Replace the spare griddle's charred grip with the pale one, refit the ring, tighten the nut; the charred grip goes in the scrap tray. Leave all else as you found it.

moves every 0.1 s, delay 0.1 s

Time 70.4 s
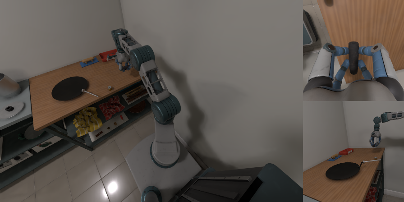C555 R447639434492599515529488595040t500471656i530500656m500530657r472500657e491573363

hold
B502500500
B509500500
B520500501
B530500502
B539500502
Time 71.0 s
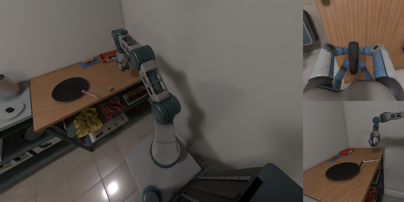C555 R447639434492598515529488595040t500471656i530500656m500530657r472500657e491573363

B547500503
B554500503
B559500503
B564500503
B566500504
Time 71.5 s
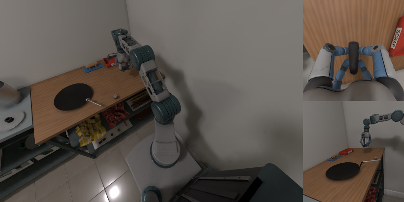C555 R447639434492599515528488595040t500471656i530500656m500530657r472500657e491573363

B567500504
B566500504
B564500503
B560500503
B554500503
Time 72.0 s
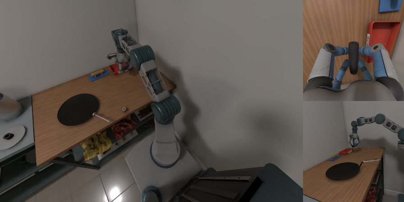C555 R447639434492599515529488595040t500471656i530500656m500530657r472500657e491573363

B547500502
B539500502
B530500501
B520500501
B509500500
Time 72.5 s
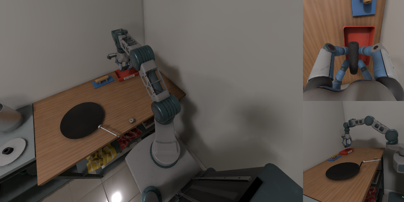C555 R447639434492599515529488595040t500471656i530500656m500530657r472500657e491573363

hold
hold
Rt500511496i479501491m499478490r521501491
Ri479501490m499478489r521501491
Ri479501491m499478490r521501491
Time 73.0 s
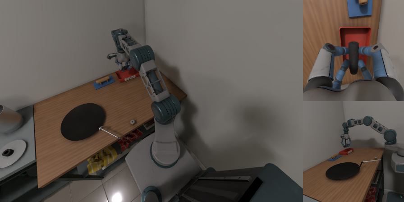C555 R447639434492599515529488595040t500471656i530500656m500530657r472500657e491573363

Ri479501491m499478490r521501491
Ri480501491m499478490r521501491
Ri480501491m499478490r521501491
Ri480501491m499478490r521501491
Ri480501491m499478490r521501491
R499501501i480501491m499478490r521501491
R498506505i480501491m499478490r521501491
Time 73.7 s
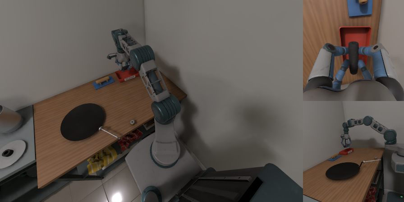C555 R447639434492599515529488595039t500471656i530500656m500530656r472500657e491573363

R495514511i480501491m498478490r521501491
R493525516501501499500i480501491m498478490r521501491
R492534516i480501491m498478490r521501491
R495537510i480501491m498478490r521501491
R499534503i480501491m498478490r521501491
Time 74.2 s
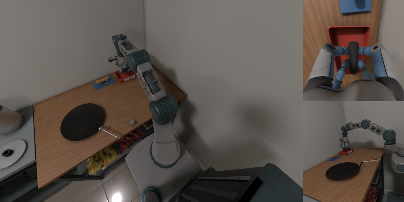C555 R445651440493599515529487595040t500471656i530500656m500530656r472500657e486581368

R501524500i480501491m498478490r521501491
R500514500i480501491m498478490r521501491
R500506500i480501491m498478490r521501491
Ri480501491m498478490r521501491
Ri480501491m498478490r521501491
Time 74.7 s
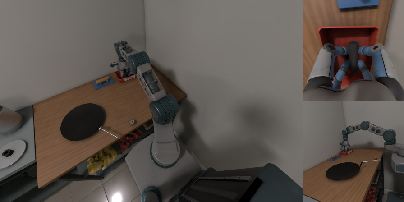C555 R444660440493599516529487595040t500471656i530500656m500530656r472500657e486584369

Ri480501491m498478490r521501491
Rt500510496i482501492m498480491r519501492
Rt500505499i492500497m499491497r509500497
Rt500499500i501500500m500501500r499500500
Rt500497500i503500500m500503500r497500500
Rt500496500i504500500m500504500r496500500
Rt500492500i507500500m500507500r491500500
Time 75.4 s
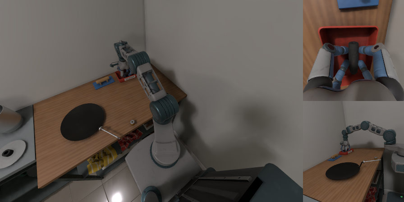C555 R444660440493598516529487595045t500468656i532500657m500533657r469500657e486584369

Rt500491500i508500500m500508500r490500499
Rt500495501i505500501m500505501r493500500
Rm500502500r498500500
hold
hold
R500496500
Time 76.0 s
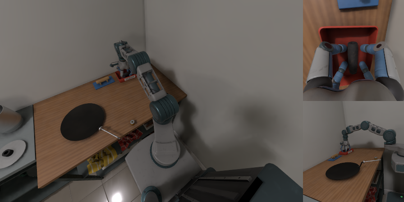C555 R444660440493598516529487595060t500461657i540500657m500540657r460500657e486584369

R500490500t500499500
R501477498
R502464495
R496459487500499500500
R486464477500498500500
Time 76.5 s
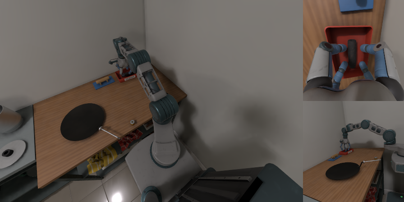C555 R445651439493598516529487595060t500460657i540500658m500540657r461500657e487580367

R471477471501496501500e493487483
R458489471501495501500
R451498474501495501500
R447501475501495501500
R450502478501496501500
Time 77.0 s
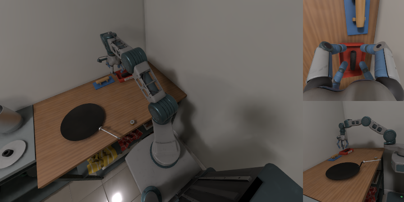C555 R428640426490598517523486596060t500460657i540500658m500540657r461500657e480575359

R454502482500498501500
R464503488500499501500
R476503493
R489501498
R496500500
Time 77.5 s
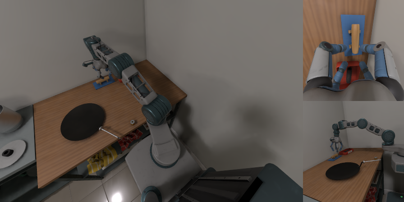C555 R408641418488598517519485597060t500460657i540500658m500540657r461500657e466579356

hold
hold
hold
hold
R498506502500499500500t500501500i498500500m500499500r501500500
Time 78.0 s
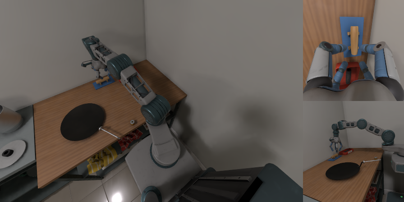C555 R406641418488598517519485597060t500460657i540500658m500540657r461500657e465580356

R496513504t500505499i492500498m500493499r507500499
R495519505t500503499i496500499m500497499r504500499
R496521505t500500501i501500500m500500501r499500500
R496522504t500498501
R497522504m500502501r497500501
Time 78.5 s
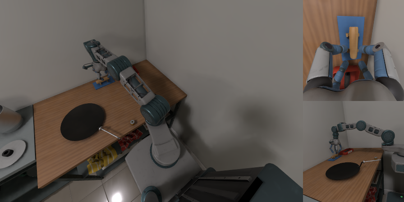C555 R405648420488598517519485597054t500463657i535500657m500536657r465500657e463584358

R498519503m500501500
R498515503
R499508502
hold
hold
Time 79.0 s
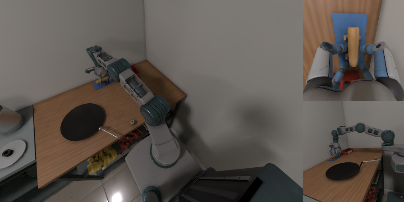C555 R404657421488598517519485597058t500461658i538500657m500538657r461500658e462588359

R500500499
hold
R500500500
Rt500506500i496500500m500495500r505500500
hold
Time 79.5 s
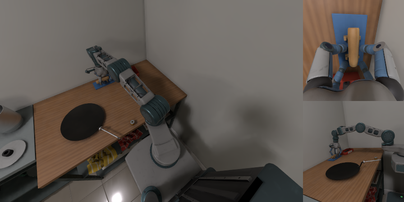C555 R404657421488598517519485597058t500461658i538500657m500538657r461500658e462588359

Rt500506500i496500500m500495500r505500500
Rt500506500i496500500m500495500r505500500
Rt500501500i496500500m500495500r505500500
Ri496500500m500499500r505500500
Rt500505498i495500498m500495498r505500498
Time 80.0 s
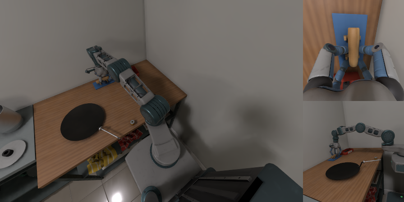C555 R404657421488598517519485597045t500469658i533500657m500533658r468500658e462588359

Rt500512496i488500496m500486495r513500495
Rt500517493i480500491m500478490r520500490
Ri479500490m500477489r521500490
R500496500i479500490
R500490499i479500491m500478490r519500492
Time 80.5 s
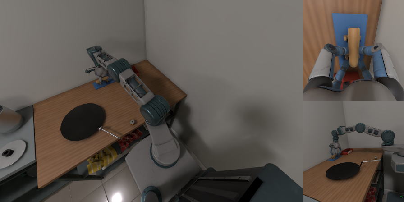C555 R404657421488598517519485597039t500472656i531500657m500530657r472500656e462588359

R501481497e502496498
R504475495
R510472486499501500500
R519471471499504500500
R523476456497510500500
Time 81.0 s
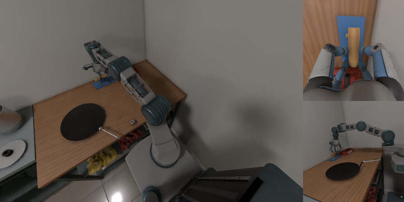C555 R406647419488598517519485597039t500472656i531500657m500530657r472500656e465583357

R524485447494520500500
R520494444492528500500
R518498443491532500500
R518499442491534500500
R518500441491535499500e521485480
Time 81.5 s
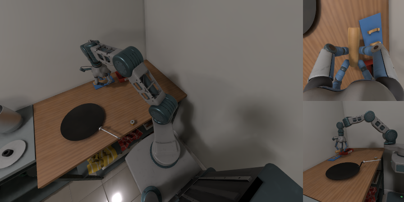C555 R416640392492599512553494584039t500472656i531500657m500530657r472500656e480565344

R517500443491533498500
R516500448492531497500
R512500458494525497500
R508501471496518498500
R504501484497510499500
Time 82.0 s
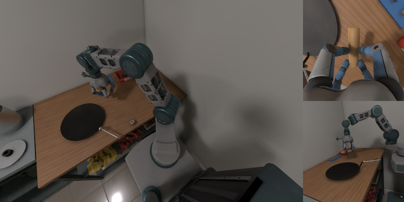C555 R425640365499600502590500543039t500472656i531500657m500530657r472500656e489558334

R502500494498504499500
hold
Rt500513495m501478490
Rm501478490r518501492
Ri479501490m501478490r518501492
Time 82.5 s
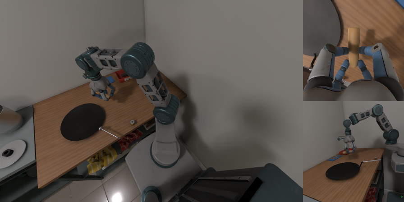C555 R426640360500600500594500535039t500472656i531500657m500530657r472500656e490557333

Ri479501490m501478490r518501492 B495500500
Ri479501490m502478490r518501492 B486500500
Ri479501491m502478490r518501492 B475500499
Ri479501491m502478490r518501492 B465500498
Ri479501490m502478490r518501492 B457500498
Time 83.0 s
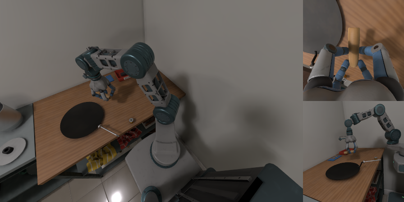C555 R426641360500600500594500535039t500472656i530500656m500530657r472500656e490557333

Ri479501490m502478490r518501492 B450500498
Ri479501490m502478490r518501492 B443500498
Ri479501490m502478490r518501492 B438500498
Ri479501490m502478490r518501492 B435500498
Ri479501490m502478490r518501492 B433500497
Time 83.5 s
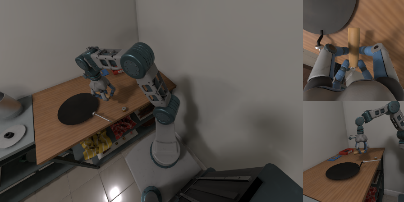C555 R426640361500600500594500535039t500472656i530500656m500530657r472500656e490557333

Ri479501490m502478490r518501492 B433500497
Rt500512495i479501490m502478490r518501492 B435500497
Ri479501490m502478490r518501492 B439500498
Ri479501490m502478490r518501492 B443500498
Ri479501490m502478489r518501492 B449500498
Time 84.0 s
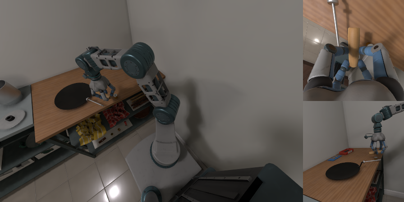C555 R426640361500600500594500535039t500472656i530500656m500530657r472500656e490557333

Ri479501490m502478489r518501492 B457500498
Ri479501490m502478490r518501492 B466500499
R499501501i479501490m502478490r518501492 B475500499
Ri479501490m502478490r518501492 B485500500
Ri479501490m503478490r518501492
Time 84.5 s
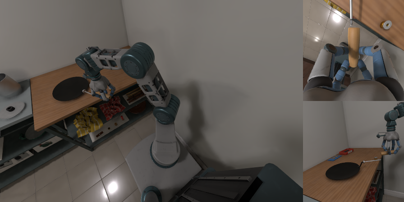C555 R426640361500600500594500535039t500472656i530500656m500530657r472500656e490557333

Ri479501490m503478490r518501492
Ri479501490m503478490r518501492
Ri479501490m503478490r518501492
Ri479501490m503478490r518501492
Ri479501490m503478490r518501492
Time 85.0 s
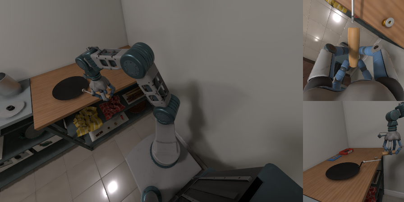C555 R426640361500600500594500535039t500472656i530500656m500530657r472500656e490557333

Ri479501490m503478490r518501492
Ri479501490m503478490r518501492
Ri479501490m503478490r518501492
Ri479501490m503478490r518501492
Ri478501490m503478490r518502492
R500505500i478501490m503478490r518502492
R500512500i478501490m503478490r518502492
R500520499501500501500i478501490m503478490r518502492
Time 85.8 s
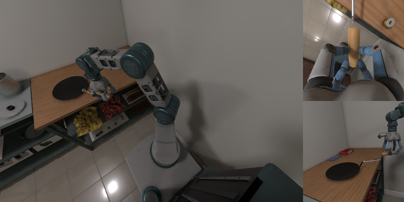C555 R426642361500600500594500535039t500472656i530500656m500530657r472500656e490557333

R500526499501499502500i478502490m503478490r518502492
R498523500i478502490m503478490r518502493
R494514502i478502490m503478490r518502493
R491505503i478502490m503478490r518502493
R491501504i478502490m503478490r518502492
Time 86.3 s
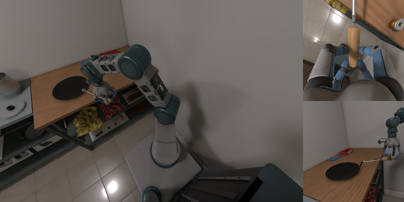C555 R425652361499600500593501536039t500472656i530500656m500530656r471500656e487559334

R492500504i478502490m503478490r518502492
R493500504i478502490m503478490r518502492
R495500502i478502490m503478490r518502492
Ri478502490m503478490r518502492
Ri478502490m503478490r518502492
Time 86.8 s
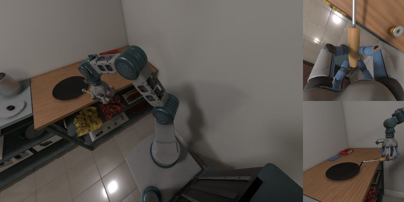C555 R421652362499600500593501536039t500472656i530500656m500530656r471500656e484561335

Ri478502490m503478490r518502492
Ri478502490m503478490r518502492
R498499501i478502490m503478490r518502492
R491499504i478502490m503478490r518502492
R482500508i478502490m503478490r518502493
R473500513t500512496i478502490m503478490r518502493
R467500516i478502490m503478490r518502493
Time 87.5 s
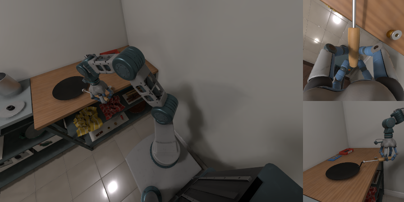C555 R417652364499600500593501536039t500472657i530500656m500530656r471500656e480562336

R464500517i478502489m503478489r518502492
R464500516i478502490m503478490r518502492
R466499516i478502490m503478490r518502492
R470499514i478502490m503478490r518502492
R479500510i478502490m503478490r518502492
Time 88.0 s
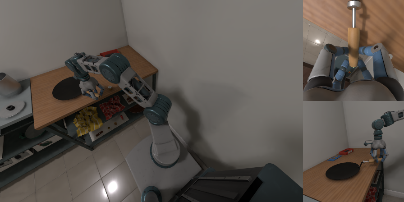C555 R400652372499600500593501536039t500472657i530500656m500530656r471500657e463572341

R488500505i479502490m503478490r518502492
Ri479501490m503478490r518502492
Ri478501490m503478490r518502492
Ri478501490m503478490r518502492
R500499501i478501490m503478490r518502492
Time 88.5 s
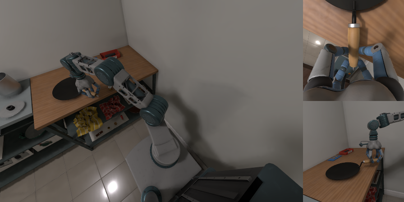C555 R393652375499600500593501536039t500472657i530500656m500530656r471500657e457576342

Ri479501490m503478490r518501492
R500500500t500511495i480501491m503480491r517501493
Rt500505498i491501496m502491496r508501497
Rt500499500i501500500m500501500r499500500
Rt500497500i503500500m500503500r497500500
Rt500496500i504500500m500504500r496500500
Rt500490500i508500500m500508500r492500500
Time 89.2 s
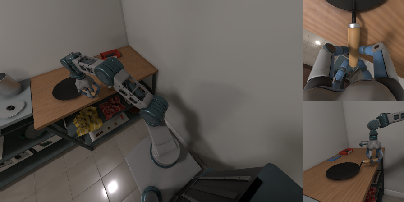C555 R393652375499600501593501536044t500469657i533500657m500533657r469500657e457576342

Rt500490500i510500500m500509500r491500500
Rt500494501i505500501m500505501r494500501
Ri501500501
Rt500501500
Rm500499500
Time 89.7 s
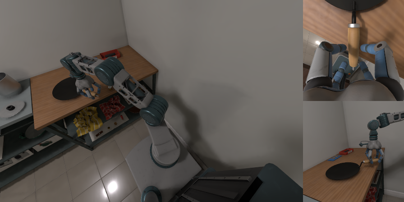C555 R393652375499600501593501536061t500460658i540500657m500540657r460500658e457576342

R500495500
R500489500
R502478502500499500500
R505467505500496500500e505495501
R516472515500485500500
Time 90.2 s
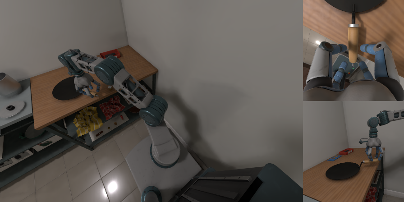C555 R394645376499600501593501537060t500461657i540500658m500540657r460500658e458575342

R530488528500472499500
R540501539500464499500
R542505540500462499500
R538509535500466499500
R531514529500472499500
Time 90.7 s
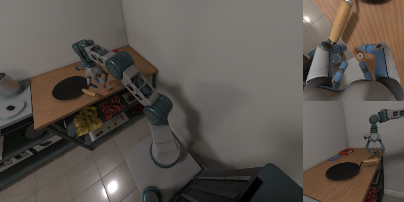C555 R411641392499600500561500580060t500461657i540500658m500540657r460500658e468573348

R519518519500482499500
R508517508
R501511501
R500504499501500500500
R500500500
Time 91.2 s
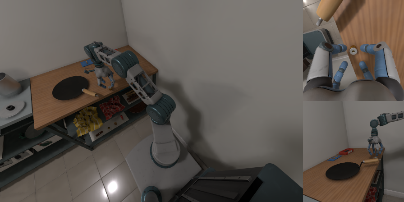C555 R418649398500600500542500591060t500461657i540500658m500540657r460500658e473575353

hold
hold
R500505500499500500500t500508500i492500500m500492500r506500500
R500510500t500510500i490500500m500490500
R500517500t500505500i495500500m500495500r506500500
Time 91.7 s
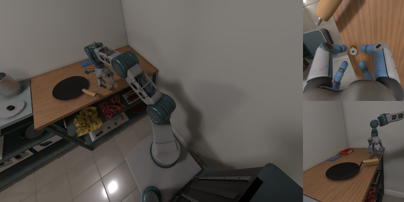C555 R418650398500600500542500591053t500464657i536500658m500536657r463500658e473575353

R500519500t500504500i495500500m500495500r506500500e501508503
R500517499t500503499i496500499m500496499r505500498
R500513500t500508497i488500496m500489496r512500496
R500507500t500503499i495500498m500496498r506500498
Rt500505498i490500496m500491496r511500496
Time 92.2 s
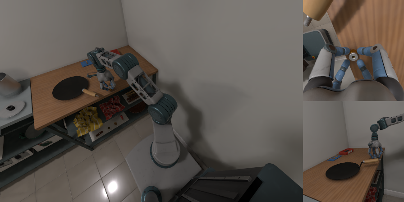C555 R417658398500600500542500591033t500474656i526500656m500526656r473500656e473578354

Rt500496502i505500502m500505502r496500502
Rm500505503
Ri508500503r493500503
Rt500503501i499500502m500499502r502500502
Rm500496500
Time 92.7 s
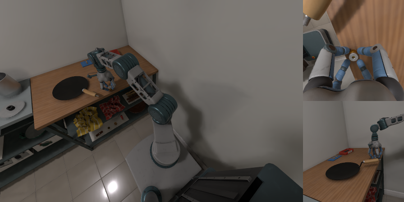C555 R418658398500600500542500591039t500471657i529500657m500529657r472500657e473578354

Rt500505500i495500500m500495500r505500500
Rt500506500i494500500m500495500r506500500
Rt500506500i494500500m500495500r506500500
Rt500505500i494500500m500495500r506500500
Rt500501500i499500500m500498500r501500500
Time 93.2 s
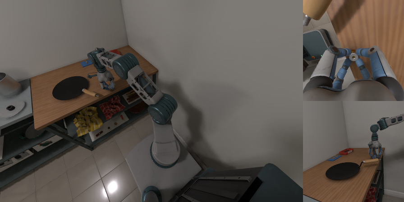C555 R418658398500600500542500591024t500479658i522500658m500522658r479500658e473578354

Rt500505497i493500496m500493497r507500496
Rt500509496i487500493m500487494r514500493
Rt500512494i482500491m500482491r518500490
R500496500m500483491
R500489500t500510495
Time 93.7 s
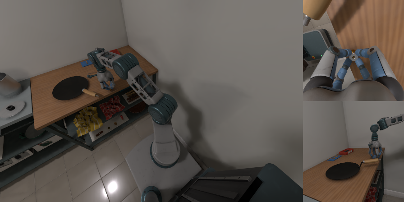C555 R418658398500600500542500591021t500481657i520500657m500521657r480500657e473578354

R500485497503501503500r516500492
R501485492507504507500
R501488487511507511500
R501493484514508513500
R501497482515508514500
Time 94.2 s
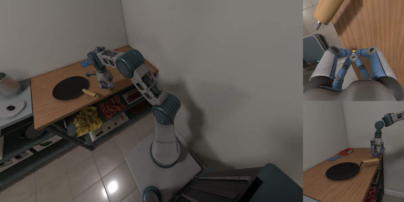C555 R417652395489599512548495587020t500481657i520500657m500520657r481500657e479571348

R502498482515508515500
R502499483515508516500
R502499483515508517500
R501499482514508518500
R501499483513507518500
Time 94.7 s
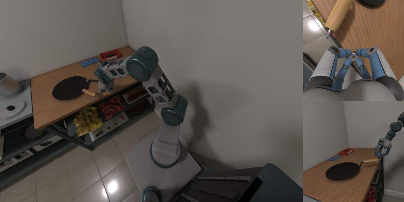C555 R417651387466585541563488576020t500481657i520500657m500520657r481500657e494561334

R501500484513507518500e509502478
R501500484513506518500
R500500483513505518500
R499501484513502519500
R497503484512499519500
